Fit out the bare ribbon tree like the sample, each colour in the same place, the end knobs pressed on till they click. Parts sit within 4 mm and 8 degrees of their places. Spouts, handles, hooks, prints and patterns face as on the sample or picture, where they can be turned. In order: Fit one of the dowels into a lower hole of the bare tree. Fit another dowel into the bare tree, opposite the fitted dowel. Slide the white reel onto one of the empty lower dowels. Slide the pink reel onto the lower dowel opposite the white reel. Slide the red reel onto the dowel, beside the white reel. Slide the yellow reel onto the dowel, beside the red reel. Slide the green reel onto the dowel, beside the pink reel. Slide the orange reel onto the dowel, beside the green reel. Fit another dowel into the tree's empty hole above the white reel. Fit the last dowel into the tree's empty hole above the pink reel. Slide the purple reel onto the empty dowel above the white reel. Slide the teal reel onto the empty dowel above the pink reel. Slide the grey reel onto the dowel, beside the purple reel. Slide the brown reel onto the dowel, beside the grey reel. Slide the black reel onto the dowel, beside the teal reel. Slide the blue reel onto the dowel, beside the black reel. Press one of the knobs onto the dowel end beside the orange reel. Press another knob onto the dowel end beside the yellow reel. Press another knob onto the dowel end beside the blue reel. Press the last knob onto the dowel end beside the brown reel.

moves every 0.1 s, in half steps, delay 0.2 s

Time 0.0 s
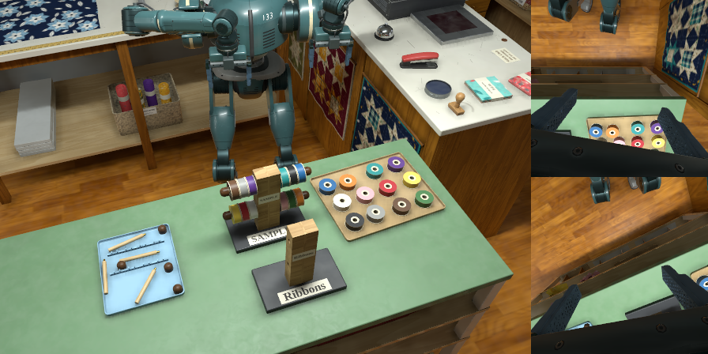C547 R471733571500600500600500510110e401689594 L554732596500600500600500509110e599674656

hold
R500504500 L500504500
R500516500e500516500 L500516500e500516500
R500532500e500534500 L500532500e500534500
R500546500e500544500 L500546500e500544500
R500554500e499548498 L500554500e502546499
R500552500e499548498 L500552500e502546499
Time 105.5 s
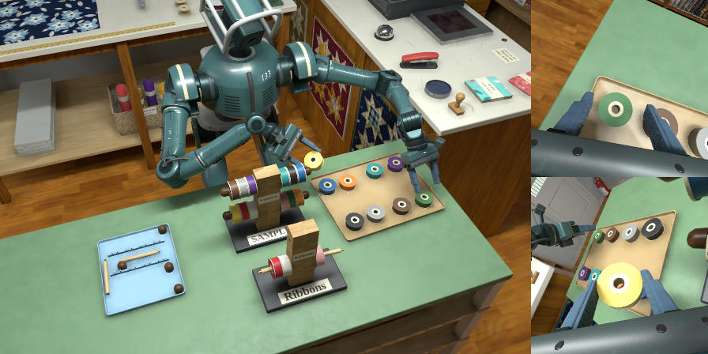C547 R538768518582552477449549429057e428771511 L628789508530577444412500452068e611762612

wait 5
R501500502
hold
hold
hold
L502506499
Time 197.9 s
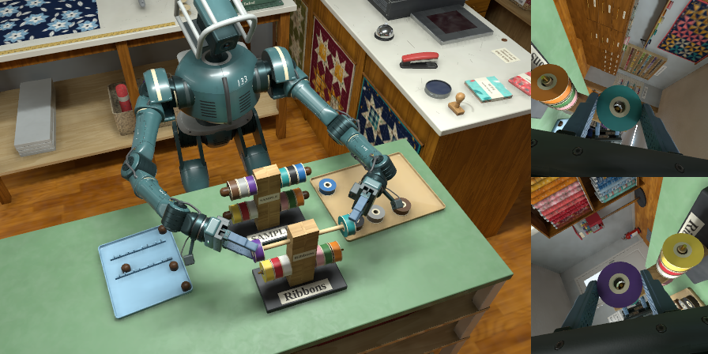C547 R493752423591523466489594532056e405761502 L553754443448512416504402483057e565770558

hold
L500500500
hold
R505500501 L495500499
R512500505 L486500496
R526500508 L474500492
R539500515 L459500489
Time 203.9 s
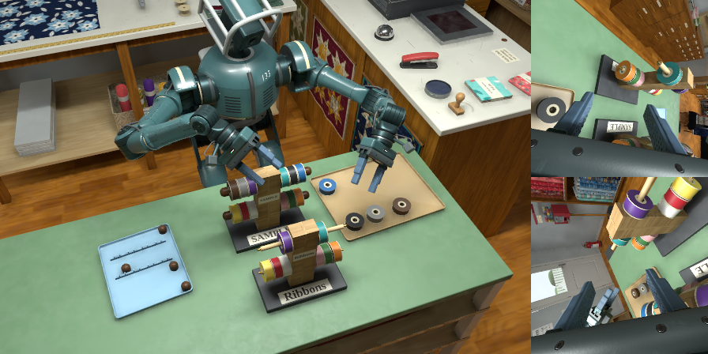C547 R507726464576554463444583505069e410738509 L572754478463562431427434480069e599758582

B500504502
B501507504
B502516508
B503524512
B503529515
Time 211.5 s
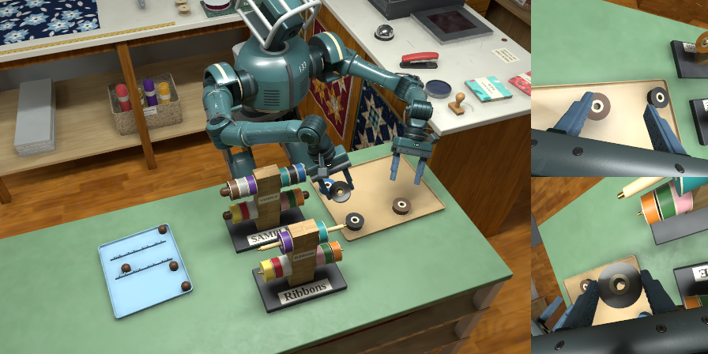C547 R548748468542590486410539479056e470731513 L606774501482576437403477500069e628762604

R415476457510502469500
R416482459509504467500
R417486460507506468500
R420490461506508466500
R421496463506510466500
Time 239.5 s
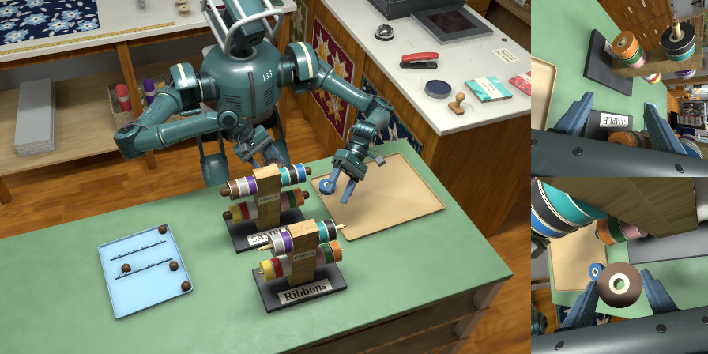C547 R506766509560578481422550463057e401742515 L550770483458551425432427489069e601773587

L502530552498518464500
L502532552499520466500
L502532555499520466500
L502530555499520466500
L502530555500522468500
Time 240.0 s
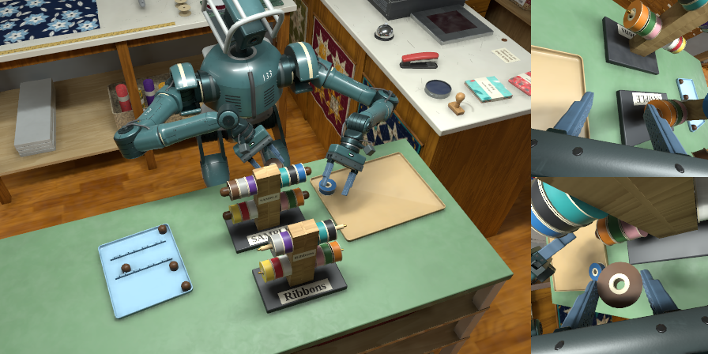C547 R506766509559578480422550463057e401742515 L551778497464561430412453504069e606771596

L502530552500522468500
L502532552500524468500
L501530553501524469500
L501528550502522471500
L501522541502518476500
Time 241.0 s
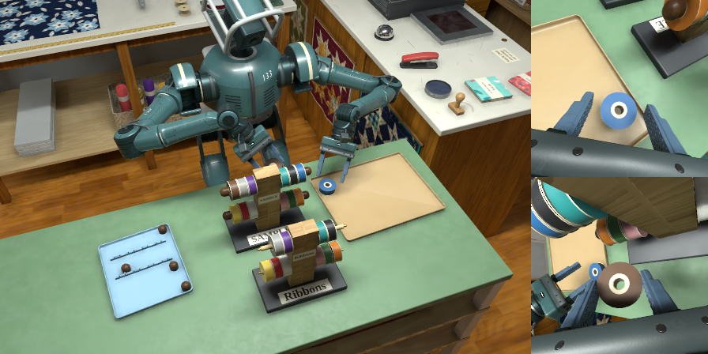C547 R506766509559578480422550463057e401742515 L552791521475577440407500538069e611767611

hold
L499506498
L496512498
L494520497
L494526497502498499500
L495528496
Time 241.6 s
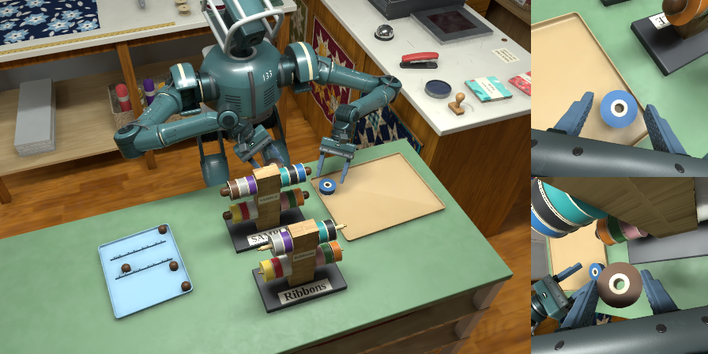C547 R506766509559578480422550463057e401742515 L551793521475576440408500538069e611768611

L498528497
L500522500
L500512500
hold
L500502500
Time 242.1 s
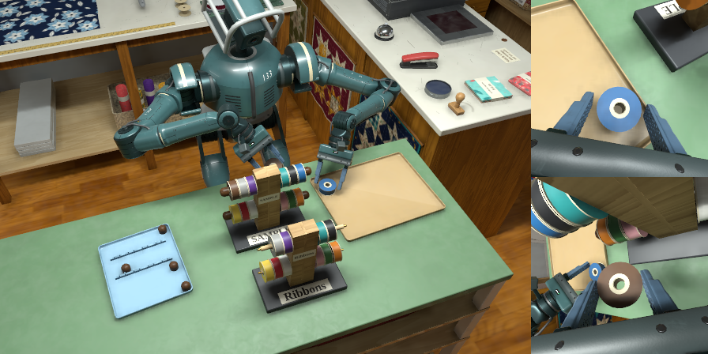C547 R506766509559578480422550463057e401742515 L551800520476577441407500537069e610770611

L500500500501500502480
hold
hold
hold
hold
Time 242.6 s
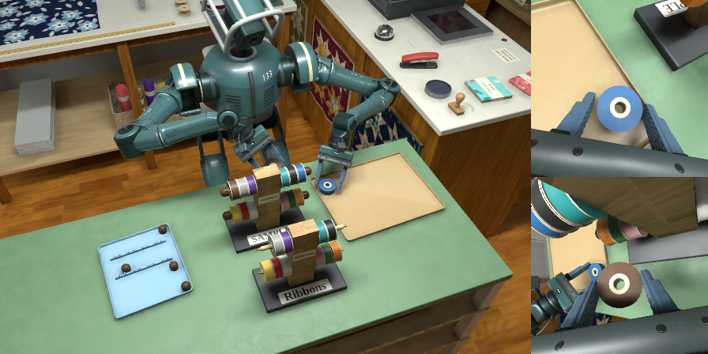C547 R506766509559578480422550463057e401742515 L551800520476577441407499537057e610771611

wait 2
L500494500500500500504
R500498500 L500488500
R500494500 L500472500
R500488500502500499500 L500460496499498503500e501484490
R500468500507500496500 L498452485501494509500e502484483
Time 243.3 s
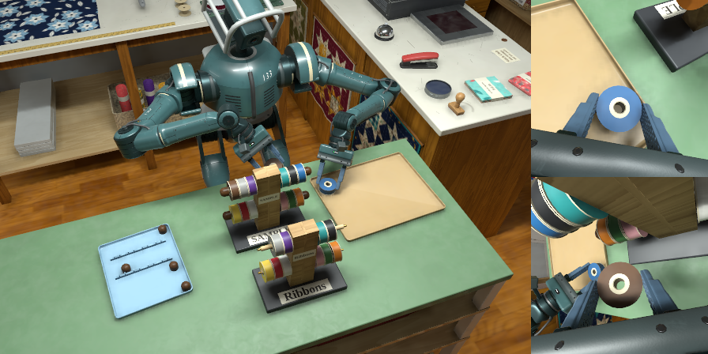C547 R506766509559578480422550463057e401742515 L551798520476577441407499537056e610770610

R499444498510500494500 L498454473503488517500
R496418493516502491500 L499458463505482525500
R494400485521504488500e499468505 L498462457505480529500
R490396471522504482500 L498466453504480530500
R486402455520504479500 L500468452502480531500
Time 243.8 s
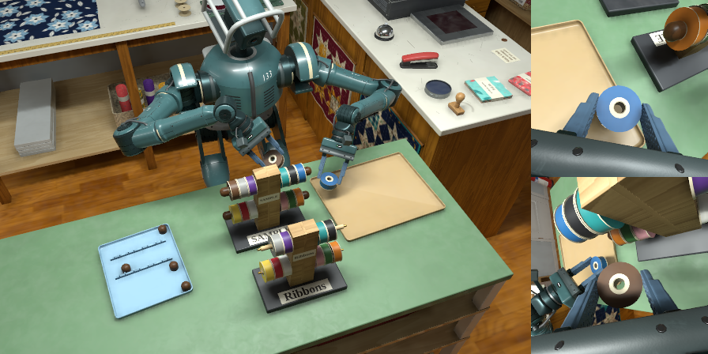C547 R505751508564576487425558469057e401737515 L551787514471575440405485527056e609768603

R481416439521506476500 L500470452503482533500
R477430428519508473500 L501470453504482535500
R471450415516510472500 L501470453503482533500
R467468408513510471500 L501470453505482532500
R469486402512512470500 L501470453503482533500
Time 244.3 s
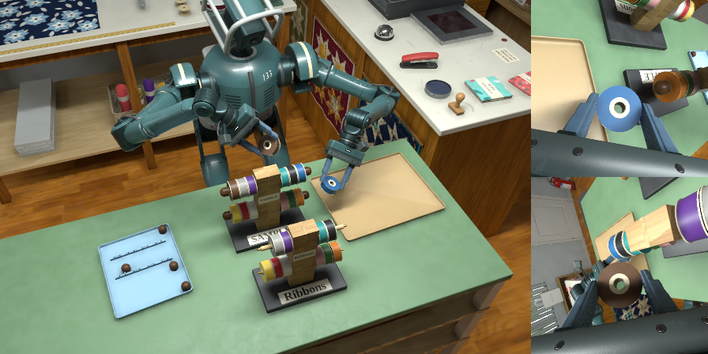C547 R501730495577564497436575484057e400736516 L550779502461568437410459511056e607769597

R467500399510516469500 L502470455503484533500
R468516401508518470500 L504472456504484535500
R467528403507518473500 L503470454504484535500
R468540405507520473500 L504472456504484535500
R470548409507522473500 L504470456503484533500
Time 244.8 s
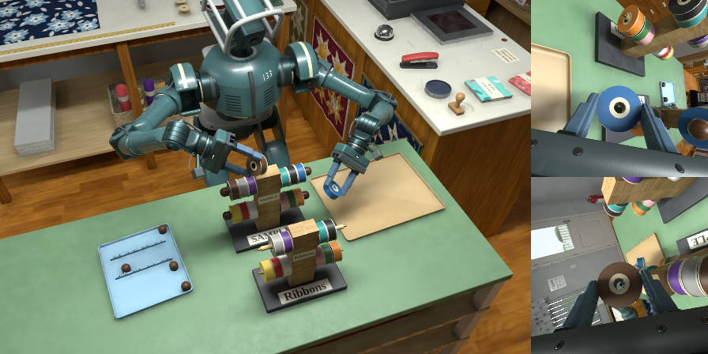C547 R492728467592539491461592501057e397748516 L551771489452555432428430494056e603772589

R471556415507524475500 L505470458503484533500
R473562421506524478500 L505470458504484535500
R477564432506524478500 L507470457504484535500
R480562442505522481500 L507470457504486535500
R486544460504516486500 L508470458506486534500
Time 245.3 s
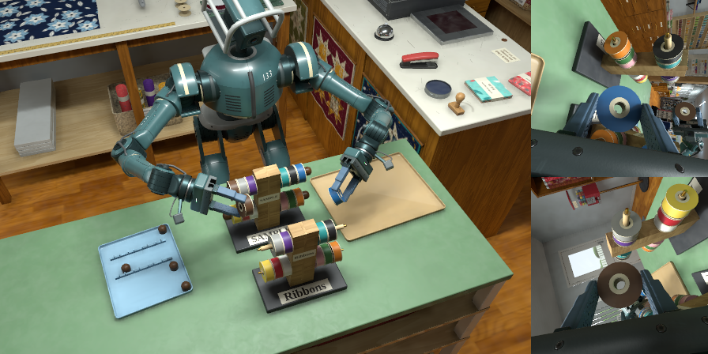C547 R484742444595519474484598512057e395762517 L552763477447542426456412482056e598773582

R491528477504510491500 L509468460507486535500
R497514490 L509468460507486535500
L509470460508486534500
L510470462509486532500
L508470465508488530500
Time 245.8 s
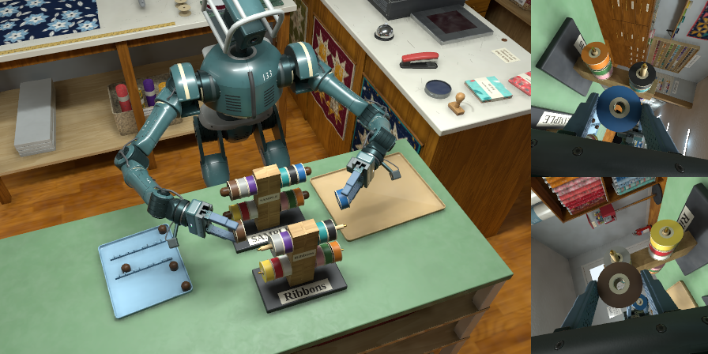C547 R481751436593511464495598517057e396767518 L554755466445529422488404473056e593772575

L507478475506492522500
L504486484504494514500
L502492492
L501498497501500502500
hold
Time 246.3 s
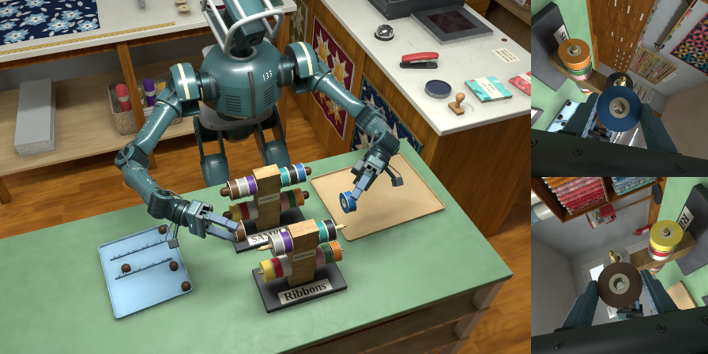C547 R481751436593511464495598517057e396767518 L556749459447522418511406468056e590770570

hold
hold
hold
L500502500
hold
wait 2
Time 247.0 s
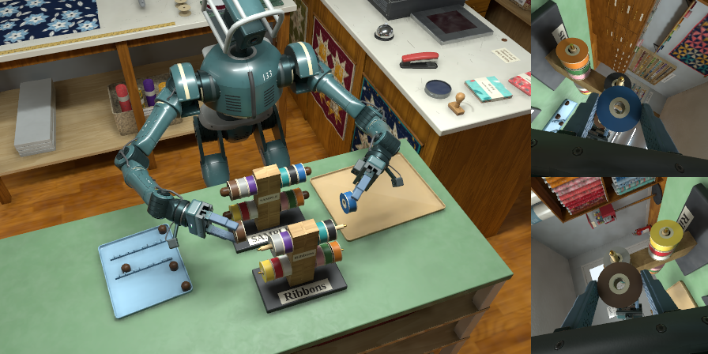C547 R481751436593511464495598517057e396767518 L556749458446522419511406467056e590770570

R504500491 L502504492
R509500479 L503506482
R515502461499502503500 L508512465
R520502447 L511516452501500497500
R523502445 L512516449
R522500450498502501500 L509514456
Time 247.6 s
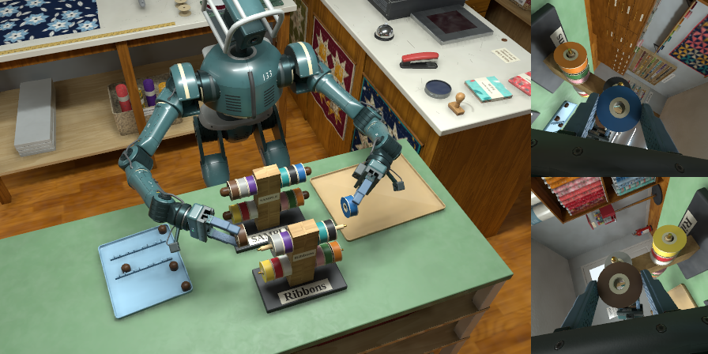C547 R483751432593511464494598516057e400766516 L557751455446522419511406467056e587769568

R519500468 L501508469
R519500484 L491504480
R521500497 L484502488
R521500504 L482502492
R520500507 L480500493
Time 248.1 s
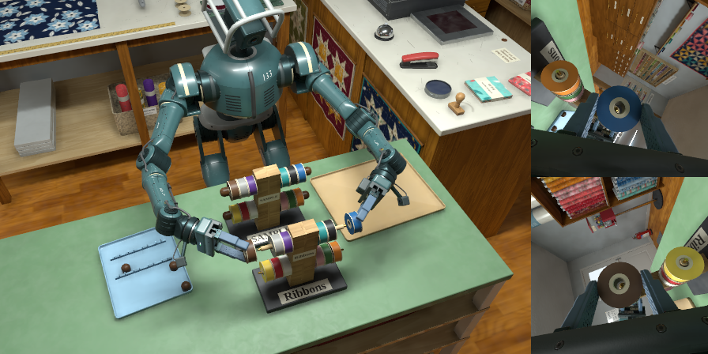C547 R489751421592512463493599516057e416761511 L557754444446523419509406467056e579765559

R520500507 L480498493
R515500505 L486500496
R509500504 L494500497
hold
hold
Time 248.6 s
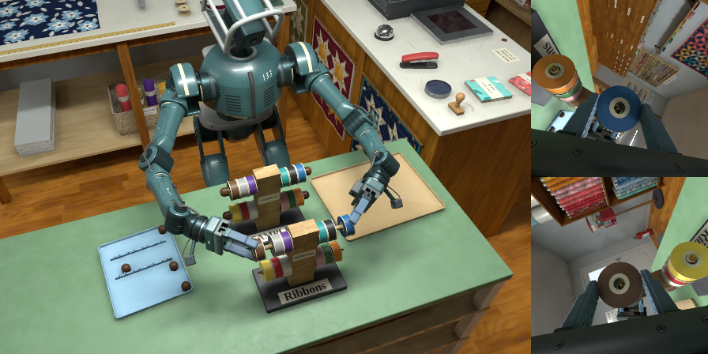C547 R494752423592512463493599516057e417762511 L553754443446523419510406467056e577765558

hold
hold
R508500502 L490500499
R517500506 L482500497
R525502511 L473502493
R526502513 L473500493
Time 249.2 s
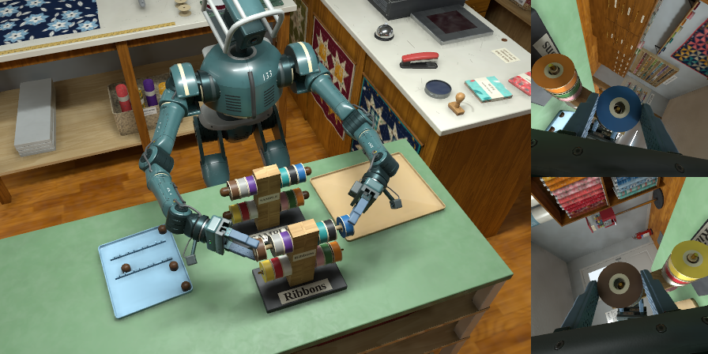C547 R494751423592512463493599516057e417762511 L552754442446523419509406467056e577764558

R521502509 L478500494
R512502505 L489500497
L493502500
hold
R508500502
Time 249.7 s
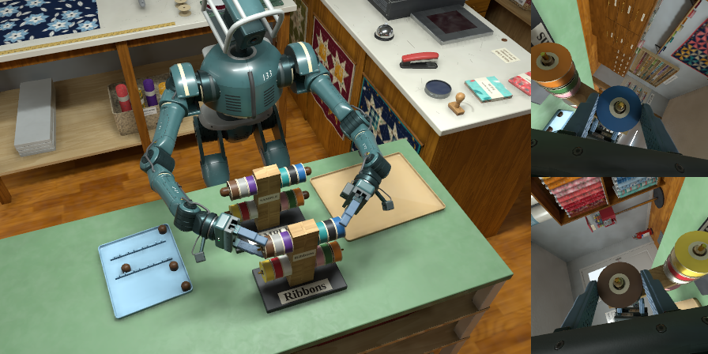C547 R499752425592512463494599516057e417763511 L547754441447523419510406467056e575765557

hold
L495500499
R504500502 L497500499
R501500502 L500500500
R497500499 L503500501
R495500499 L504500502
hold
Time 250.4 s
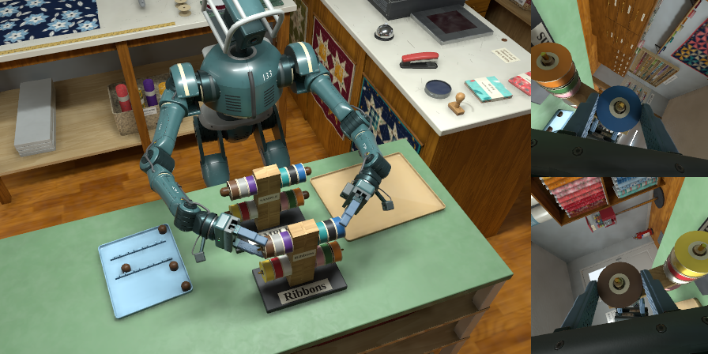C547 R499752425592512463494599516057e417763511 L547754441446523419510406467056e575765557

R497500499500500500512 L503502501502500499513
hold
L500500500500500500500
hold
L501500502
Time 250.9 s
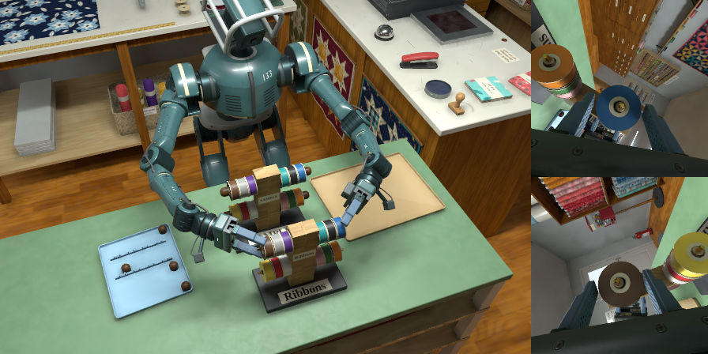C547 R499752425592512463493599516069e417762511 L548754441446524419509406466069e575764557

R495500503 L506498506
R485498506 L510496513
R468498512 L519490528
R452498521498500501500 L527484542501498497500
R439504531493496504500 L536474551504496491500
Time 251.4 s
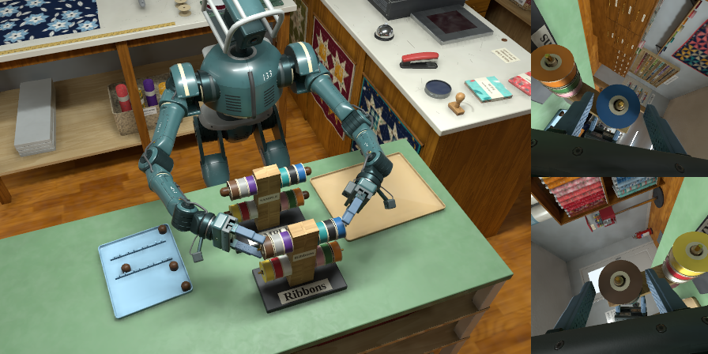C547 R496752426592512463493599516069e413763512 L549753443446524419509406467069e579766560

R434512538487494510500 L536464551506494483500
R436524544480490514500 L533456541510492473500
R440532551475486517470 L528456532514492469470
R442536555473484518500 L525454523515490466500
R442534559473484518500 L523458516515490466500
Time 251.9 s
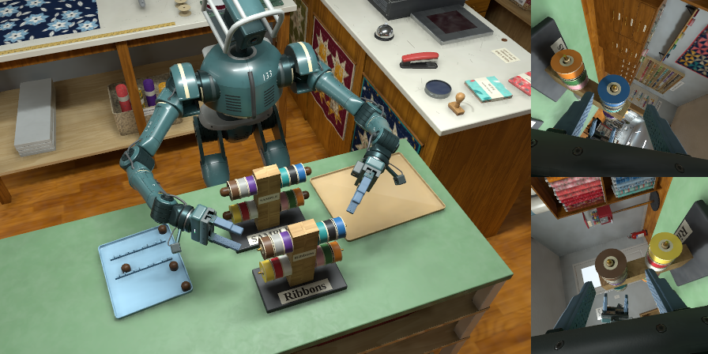C547 R480755435593515466485599504069e395768519 L558745455455536418497408461069e589758567

R444532563473482518500 L518462511515490466500
R446532562476482519500 L513466506515490466500
R448532562477480520500 L510468501516490463500
R450530566477480520500 L508470498516492463500
R453528567476480519500 L506472494515492466500
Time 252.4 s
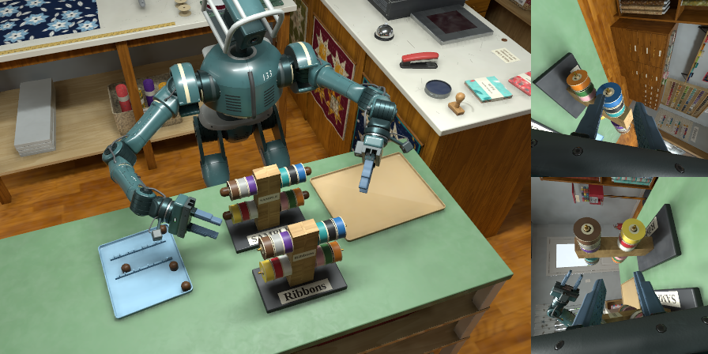C547 R466763450594523474471594479039e382771528 L563735458475556421476417449039e588744565

R456528567477478520500 L505474493515494466500
R462526566477478520500 L502476492515494466500
R467526563480478521500 L501480490515496470500
R472528563480478521500 L500486493510496478500
R477528560480478521500 L500492496505498485500
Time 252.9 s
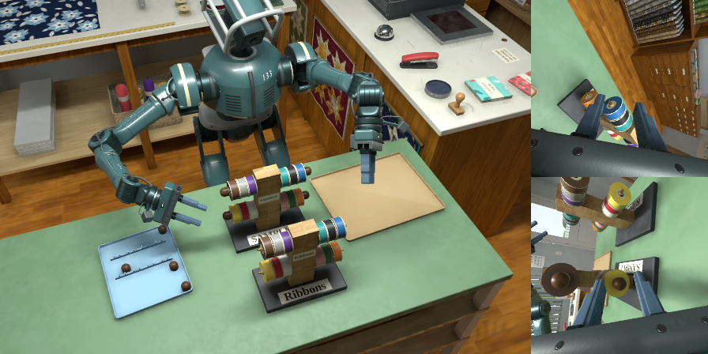C547 R454771469592538487461578451039e367767541 L565727457503572430454439435039e571725558

R485526557480476521500 L501496497503500494500
R491526552480478521500
R498526545480480521500
R504524539481480518500
R506518526486484513500
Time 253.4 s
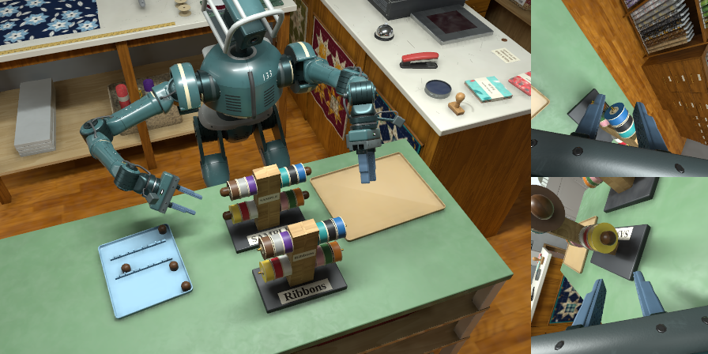C547 R449778484584553496459559430039e361762548 L565725456511574434449447432039e566722557

R505512516493492508500
R504506507496496505500
hold
hold
hold
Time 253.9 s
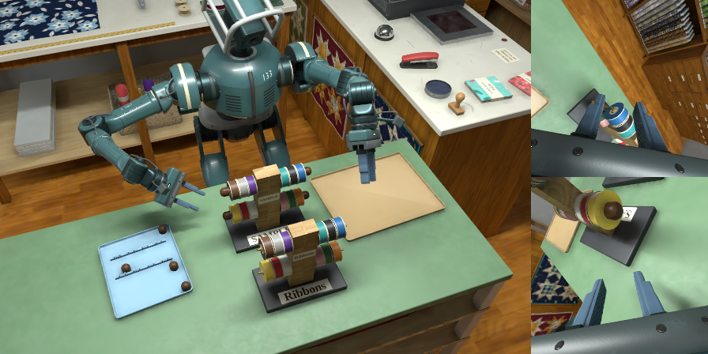C547 R450782490579561498462548421039e361762548 L565725456510574434449447432039e566722557

B500498497
B501493490
B502485479
L497500499 B502478468
B502472460
B502469456
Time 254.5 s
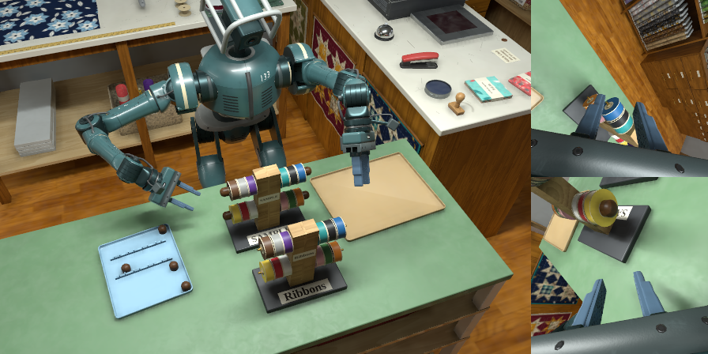C547 R444782489579561496459548422039e356762551 L558725452508574433447446434039e562722553

B502468455
B502469457
B502473462
B502479469
B502486479
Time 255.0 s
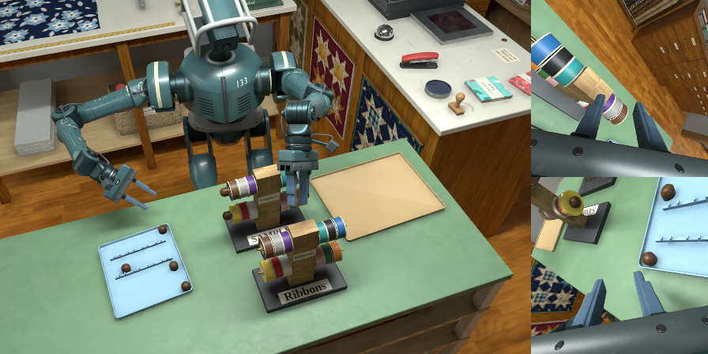C547 R405782491578561482447548430039e328762568 L511725435497574433437447444039e531722533

B501494490
B502495493
B504490484
B508481470
B511474459
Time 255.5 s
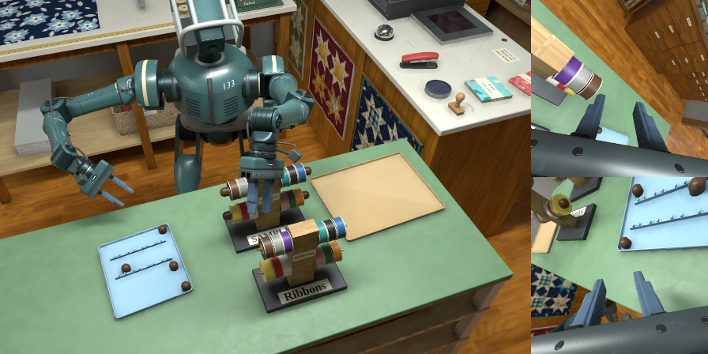C547 R393782493576561478443548433039e322762573 L496725431493574433434447448039e523722528

B513470452
B513468449
B513469452
B511473458
B509480468
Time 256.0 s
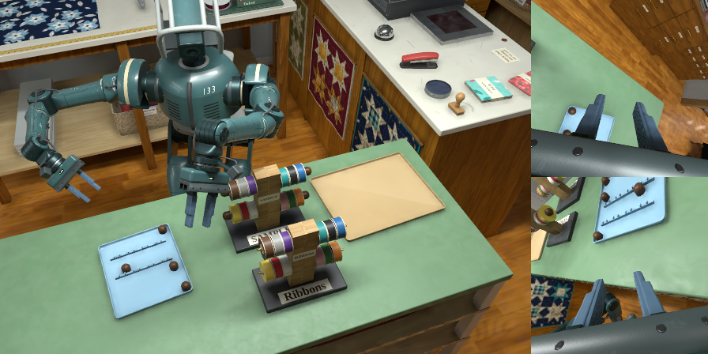C547 R363782497572561467433548443039e305762587 L455726421483574435426447458039e497722513

B505488480
hold
hold
hold
hold
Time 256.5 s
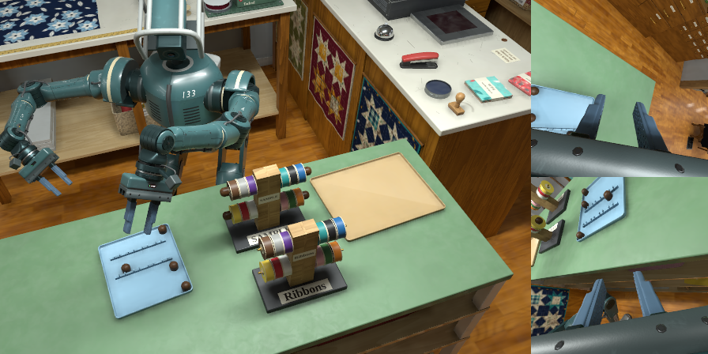C547 R343782503569561460428548450039e294762598 L426725417477574437423447466039e478722505

hold
hold
R491504492497498502500 L499512503501500495500
R476508482492496507500 L497528506503498489500
R455516466485494511500 L491552512503496482500
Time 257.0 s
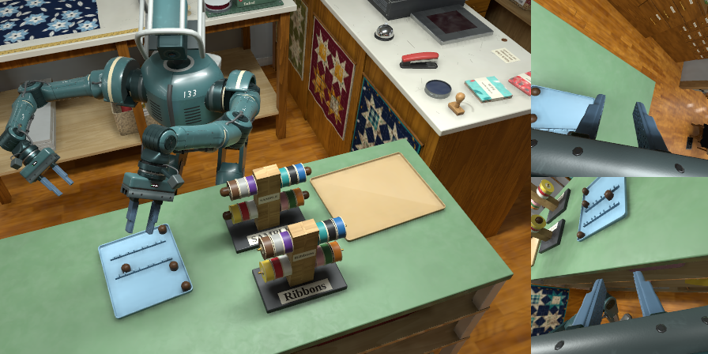C547 R343782503568561460428548449039e294762597 L427726417477574437423447466039e478723505

R437520451481490516500 L488570516506496474500
R425526442479488519500 L482584520505496469500
R420528438477488520500 L475590524504494467500
R422526441477488520500 L471594526501494469500
R429524446479490519500 L466594529499496470500
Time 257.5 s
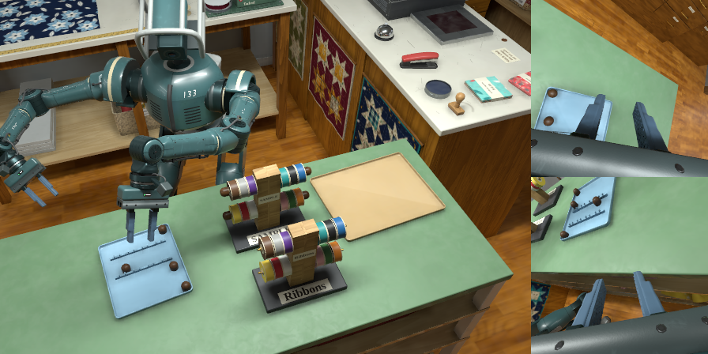C547 R330786493565562456428532439039e296767590 L425740421493579439415463462039e477727503

R446518459484492516500 L463594531498498473500
R467512475490496510500 L459588533497498474500
R484504488496498505500 L458586536494500478500
L455586538493502481500
R499500498 L454584541492504482500
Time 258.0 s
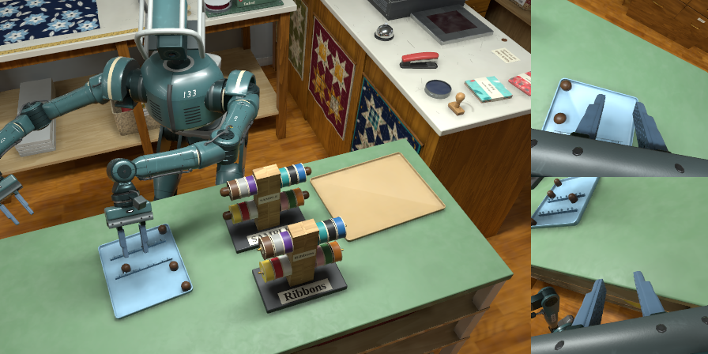C547 R315791481560564452431511429039e299771579 L415765429516577438410486459039e470737502

L453582543490506483500
R500500500 L454576545490508487500
L460566542491508489500
L470548531493506492500
L480532521495504496500
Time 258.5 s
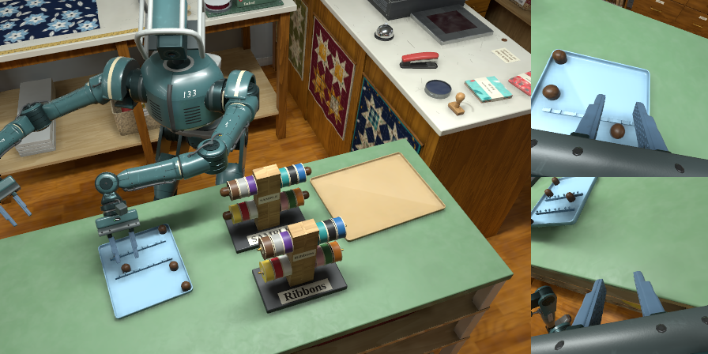C547 R314792480560564452431511429039e299771578 L403787440524568431407497464039e461747503

L490514510
hold
L500500500
hold
L501502497
L501506495
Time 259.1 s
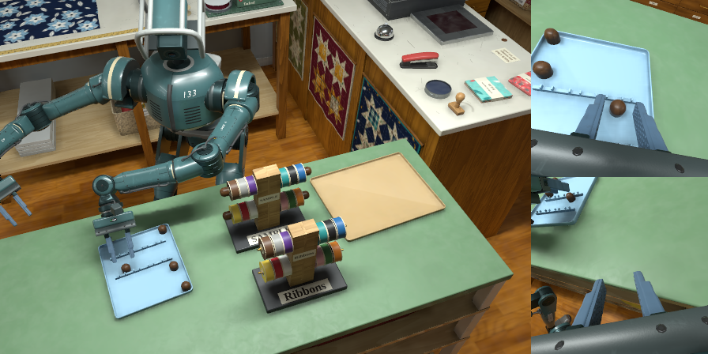C547 R314792480560564452431511429039e299771578 L398794445525564428406499467039e457751504

L501512495499498498500
L502520492501496497500
L501524490502494499500
L501526490
L500526493500498500500
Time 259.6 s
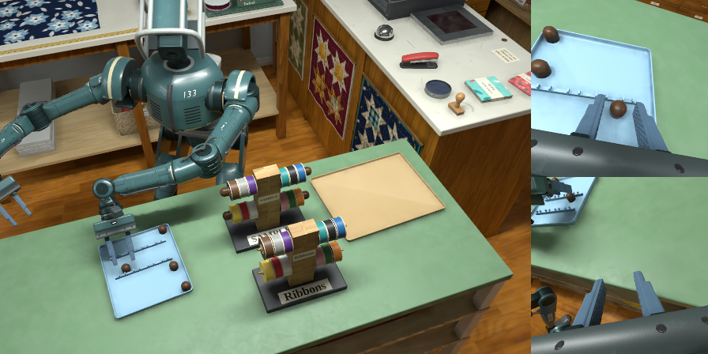C547 R314792480560564452431511429039e299771578 L398797444526564428406500466039e456752504

L501522497
L500516500
L500512500
L500510500
hold
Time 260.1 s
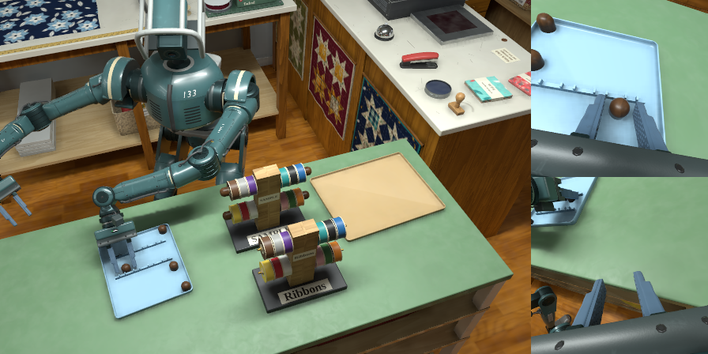C547 R314792480560564452431511429039e299771578 L399802442528564429407501464039e454756505

hold
L500504500
L500500500501500502476
hold
hold
hold
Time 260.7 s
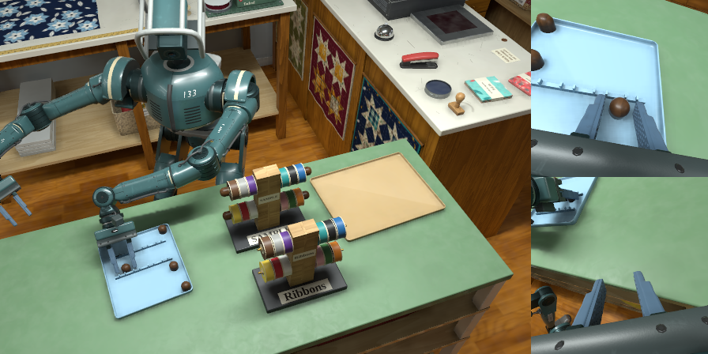C547 R314792480560564452431511429039e299771578 L399802442528564429407501464037e454756505

hold
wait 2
L500494500
L500486500
L501470502
L504452507
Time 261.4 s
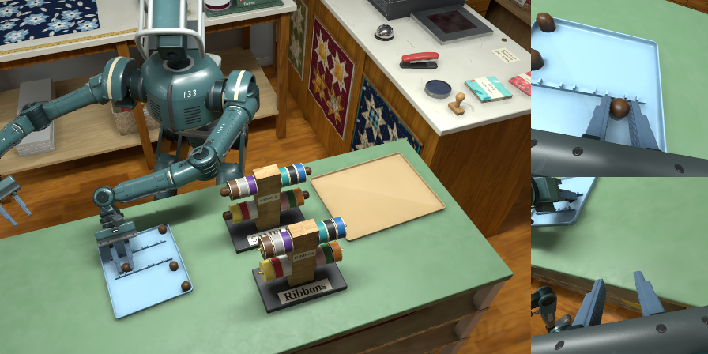C547 R314792480560564452431511429039e299771578 L399802442528564429407500464024e454755505

L512432516501500502500
L522420529502502503500
L533412541502504503500
L539412551502504503500
R500496500 L543414558503504505500e560444493
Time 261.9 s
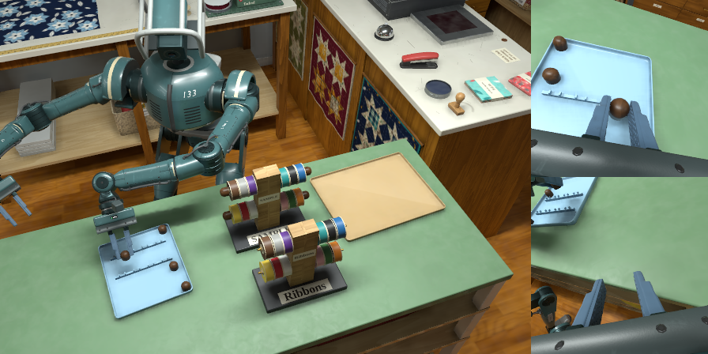C547 R314792480560564452431511429039e299771578 L402785447526565429406499465024e463745502

R498492501499500503500 L546418563501504506500e564422502
R498480501500502507500 L549426569501504506500e567410512
R498472504501502509500 L551438577504506507500e569406523
R498470504501502509500 L554458584504506507500e571412530
R497474502500502507500 L557478590502504508500e567428532
